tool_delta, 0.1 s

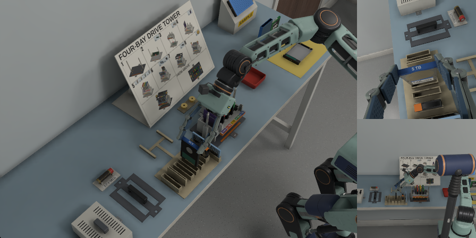R 87 1064 808, -46 71 -54, -76 0 64, 69. Base. Camera 1212, 3 76 64, 100 -4 0

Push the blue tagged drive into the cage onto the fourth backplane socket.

R533500466500500500490 B500500500
